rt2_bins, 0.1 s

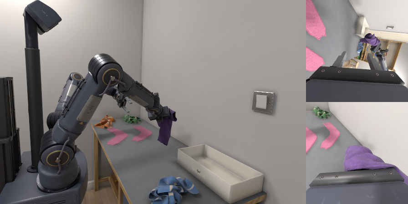R 595 -36 986, 60 60 -52, 79 -55 27, 4. L 502 300 1005, 24 -88 -42, 11 -40 91, 66. Base. Camera 94 -906 1231, 44 89 -14, 90 -44 4

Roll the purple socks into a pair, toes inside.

0 129 126 127 119 120 132 255 128 128 128 128 128 128 103 128 128 128
